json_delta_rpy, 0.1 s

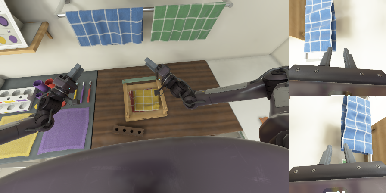R 563 -86 1060, 78 61 16, -31 15 94, 30. L 562 250 1064, 80 -58 18, 30 12 -95, 30. Base. Head -8 60. Camera 121 -8 1494, 49 -7 -87, -14 -99 0

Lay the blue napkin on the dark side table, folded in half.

{"right": {"position": {"x": 5.4, "y": -0.6, "z": 1.1}, "rotation": {"roll": -1.2, "pitch": -3.6, "yaw": -0.1}}, "left": {"position": {"x": 5.6, "y": 1.2, "z": 1.7}, "rotation": {"roll": 0.9, "pitch": -3.2, "yaw": 0.2}}}
